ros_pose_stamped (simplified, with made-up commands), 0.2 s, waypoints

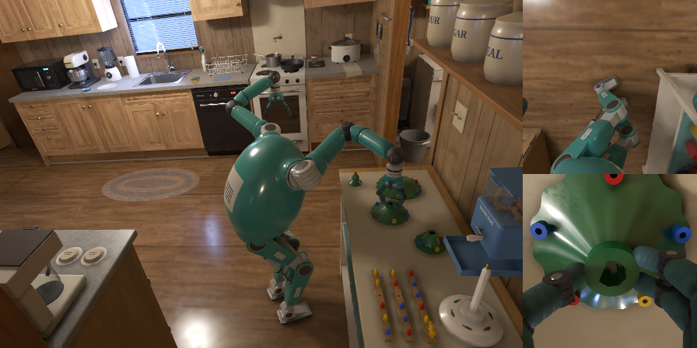R 408 -373 71, -1 0 -100, 62 -78 0, 33, tips 0 -25 145, 12 25 146, -12 24 147. L 238 524 210, 0 -1 -100, 89 -46 0, 126, tips 0 75 145, 12 -74 147, -12 -74 147. Base. Camera -386 -1330 1000, 21 83 -53, 94 -31 -12
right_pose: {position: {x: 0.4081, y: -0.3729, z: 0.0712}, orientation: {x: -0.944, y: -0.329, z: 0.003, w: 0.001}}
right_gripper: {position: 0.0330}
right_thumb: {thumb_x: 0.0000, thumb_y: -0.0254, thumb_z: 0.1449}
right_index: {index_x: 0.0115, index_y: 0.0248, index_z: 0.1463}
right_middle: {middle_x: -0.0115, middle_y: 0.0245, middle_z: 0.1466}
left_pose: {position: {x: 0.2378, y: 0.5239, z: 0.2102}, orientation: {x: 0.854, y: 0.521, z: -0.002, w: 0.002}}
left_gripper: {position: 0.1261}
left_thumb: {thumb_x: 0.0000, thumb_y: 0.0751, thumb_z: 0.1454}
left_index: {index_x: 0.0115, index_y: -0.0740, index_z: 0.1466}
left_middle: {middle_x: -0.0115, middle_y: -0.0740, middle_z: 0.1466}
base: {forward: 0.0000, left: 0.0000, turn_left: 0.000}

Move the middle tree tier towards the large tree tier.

right_pose: {position: {x: 0.4080, y: -0.3730, z: 0.0698}, orientation: {x: -0.945, y: -0.328, z: 0.002, w: 0.000}}
right_gripper: {position: 0.0184}
right_thumb: {thumb_x: 0.0000, thumb_y: -0.0033, thumb_z: 0.1365}
right_index: {index_x: 0.0115, index_y: 0.0079, index_z: 0.1414}
right_middle: {middle_x: -0.0115, middle_y: 0.0062, middle_z: 0.1410}
left_pose: {position: {x: 0.2377, y: 0.5241, z: 0.2101}, orientation: {x: 0.854, y: 0.521, z: -0.002, w: 0.002}}
base: {forward: 0.0000, left: -0.0002, turn_left: 0.000}
